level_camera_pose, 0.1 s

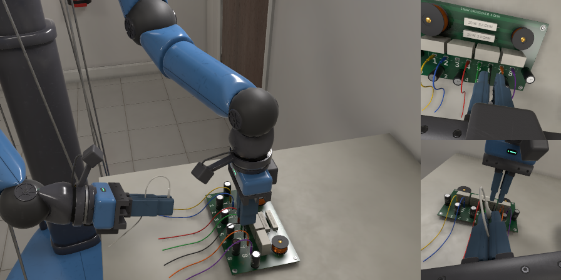R -79 530 530, 93 27 26, 35 -38 -86, 5. L 65 576 553, 0 100 0, 23 0 -97, 10. Camera 1502, 0 59 81, 100 0 0
R480633383593527526535462414005 L516644388500600500523500403010

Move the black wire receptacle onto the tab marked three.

R480633383593527526535462414000 L516649388500600500523500403010
